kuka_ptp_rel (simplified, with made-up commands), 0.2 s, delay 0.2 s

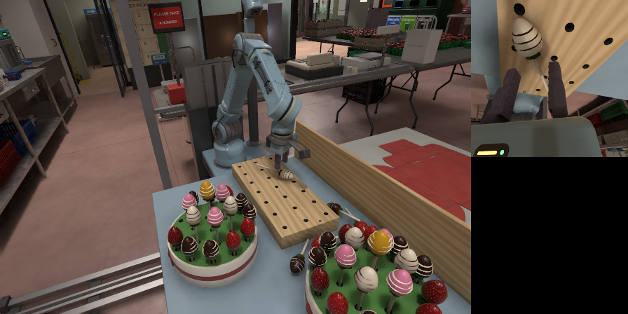R joints -23 22 -25 100 -15 77 123, 519 27 111, -8 -4 -100, 52 -85 -1, 37. Torso joints 350. Base. Camera 1153 -314 556, -83 26 -50, 34 94 -7

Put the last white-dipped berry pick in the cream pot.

PTP_REL {A1 0.08, A2 0.67, A3 -0.08, A4 -0.83, A5 -0.30, A6 0.75, A7 0.05}
GRIP(50.0)
